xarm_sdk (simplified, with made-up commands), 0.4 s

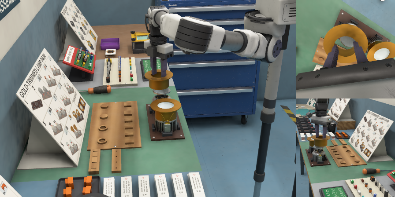R 572 -165 169, -1 -1 -100, -62 78 0, 39. Base. Camera 766 1242 741, -10 -90 -43, -99 12 -2
arm.set_servo_cartesian([572.4, -165.3, 168.5, -179.9, -0.6, -141.3])
arm.set_gripper_position(305)
base.move(0.0, 0.0, 0.0)

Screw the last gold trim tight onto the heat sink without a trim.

arm.set_servo_cartesian([564.6, -151.8, 165.3, -180.4, -0.6, -107.5])
arm.set_gripper_position(377)
base.move(-0.1, 0.0, 0.0)
